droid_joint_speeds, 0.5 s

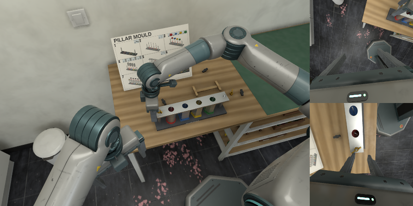R joints 97 1 -94 83 -83 87 27, 582 118 142, 0 0 -100, -81 58 0, 49. L joints 113 67 -76 126 -60 112 -114, 402 359 330, 0 0 -100, 0 -100 0, 128. Torso joints 698. Base. Camera 206 358 897, 46 -31 -83, -61 -79 -5

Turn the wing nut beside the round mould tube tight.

[0.01, 0.20, 0.01, 0.37, -0.02, -0.01, -0.18, 0.61, 0.00, 0.00, 0.00, 0.00, 0.00, 0.00, 0.00, 0.00, 0.000, 0.000, 0.000, 0.000]
